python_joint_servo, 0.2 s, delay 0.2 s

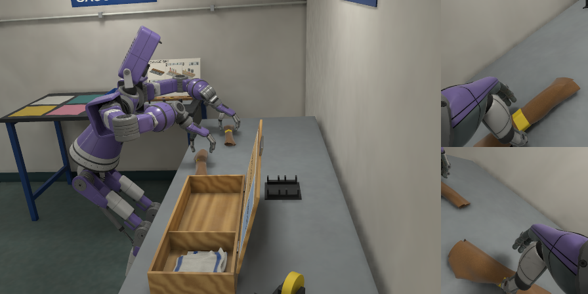R joints 133 64 -100 133 -119 69 -111, 469 -170 944, -1 3 -100, 99 12 -1, 64, tips 15 8 124, 21 86 125, 4 87 125, -12 87 122. L joints 117 61 -89 114 56 -66 60, 554 212 909, 1 -3 -100, -100 2 -1, 64, tips 15 -7 124, 21 -86 125, 4 -86 125, -13 -86 122. Torso joints 362. Base. Camera 790 -1868 1628, -13 92 -37, 99 11 -6
right.servo_j([2.322, 1.118, -1.750, 2.325, -2.078, 1.212, -1.934])
right.gripper.move(0.064)
right.move_thumb(0.015, 0.008, 0.124)
right.move_index(0.021, 0.086, 0.125)
right.move_middle(0.004, 0.087, 0.125)
right.move_ring(-0.012, 0.087, 0.122)
left.servo_j([2.044, 1.057, -1.557, 1.997, 0.979, -1.150, 1.054])
left.gripper.move(0.064)
left.move_thumb(0.015, -0.007, 0.124)
left.move_index(0.021, -0.086, 0.125)
left.move_middle(0.004, -0.086, 0.125)
left.move_ring(-0.013, -0.086, 0.122)
torso.move(0.362)
base.move(0.000, 0.000, 0.000)

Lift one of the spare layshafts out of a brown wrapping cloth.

right.servo_j([2.361, 0.920, -1.728, 2.244, -2.015, 1.235, -1.813])
right.move_thumb(0.015, 0.007, 0.124)
left.servo_j([2.096, 1.089, -1.543, 1.988, 1.072, -1.149, 1.023])
left.move_middle(0.004, -0.087, 0.125)
left.move_ring(-0.013, -0.087, 0.122)
torso.move(0.360)
